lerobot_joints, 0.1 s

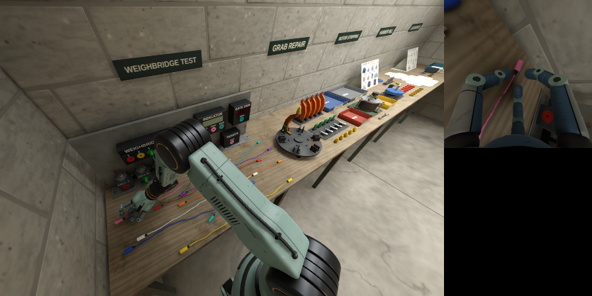R joints -20 52 99 -81 -45 89, 499 382 891, 13 81 -57, 90 15 41, 29, tips 0 -23 146, 19 11 146, -20 11 147. Torso joints 310. Base. Camera 40 167 1567, 62 -38 -69, -52 -85 0
{"j1.pos": -20.1, "j2.pos": 51.5, "j3.pos": 99.1, "j4.pos": -80.7, "j5.pos": -45.2, "j6.pos": 89.5, "grip.pos": 21, "thumb_x.pos": 0.0, "thumb_y.pos": -22.8, "thumb_z.pos": 146.4, "index_x.pos": 19.1, "index_y.pos": 11.4, "index_z.pos": 146.5, "middle_x.pos": -19.7, "middle_y.pos": 11.4, "middle_z.pos": 146.7, "t1.pos": 309.9, "forward.pos": 0.0, "left.pos": 0.0, "turn_left.pos": 0.0}

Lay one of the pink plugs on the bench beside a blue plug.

{"j1.pos": -20.3, "j2.pos": 51.6, "j3.pos": 98.8, "j4.pos": -80.7, "j5.pos": -45.0, "j6.pos": 89.7, "grip.pos": 21, "thumb_x.pos": 0.0, "thumb_y.pos": -22.5, "thumb_z.pos": 147.0, "index_x.pos": 19.9, "index_y.pos": 10.8, "index_z.pos": 146.7, "middle_x.pos": -20.3, "middle_y.pos": 11.8, "middle_z.pos": 147.0, "t1.pos": 309.9, "forward.pos": 0.0, "left.pos": 0.0, "turn_left.pos": 0.0}
